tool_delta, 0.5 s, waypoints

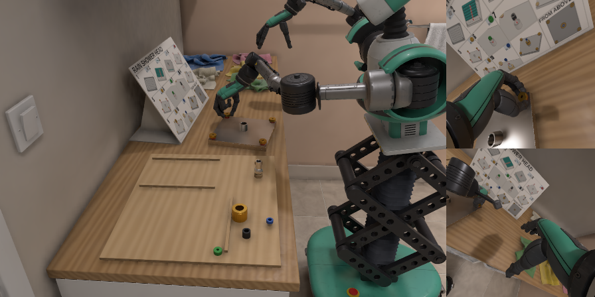R 190 386 1501, 0 100 0, -100 0 10, 96, tips 15 -12 123, 21 106 124, 4 106 125, -13 107 122, -28 104 102. L 0 587 1317, 0 100 0, 100 0 2, 17, tips 16 -32 124, 24 -63 125, 6 -63 125, -10 -41 58, -22 -40 52. Base. Camera 625, -1 49 87, 100 3 0

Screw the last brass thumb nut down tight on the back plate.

R500500499500500500500 L497501500500500618485t499487496i499507498m500506498r500499499l500499498 B500500500
